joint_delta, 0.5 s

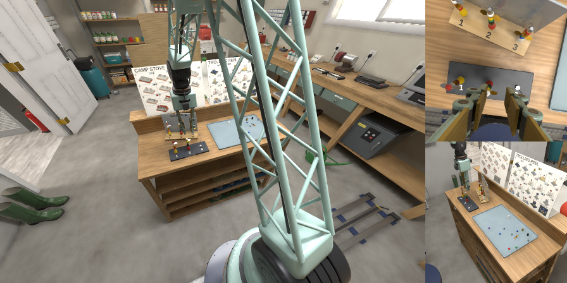R joints -8 31 110 0 39 7, 733 94 1034, 0 0 -100, 0 -100 0, 34. Torso joints 150. Camera 57 182 1583, 67 -25 -70, -34 -94 0

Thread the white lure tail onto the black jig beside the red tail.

R590535433500535410500
